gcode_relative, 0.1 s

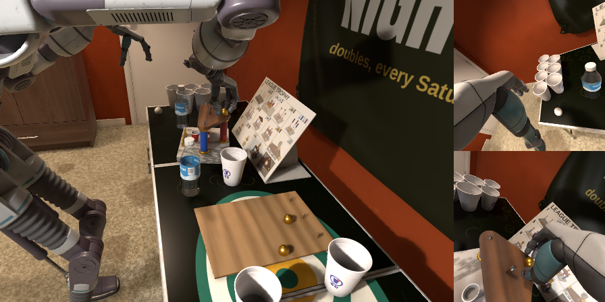R 637 169 181, 2 -1 -100, 88 48 2, 33, tips 21 32 153, 33 84 154, 9 85 155. L 314 581 284, 2 2 -100, -87 -50 -3, 119, tips 21 14 152, 30 -130 154, 6 -130 154. Base. Camera 333 -846 624, 26 81 -52, 96 -28 5

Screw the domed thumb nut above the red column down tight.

T1 G91 G1 X0.2 Y0.4 Z-0.1 A-0.4 B0.0 C8.5 S32.6
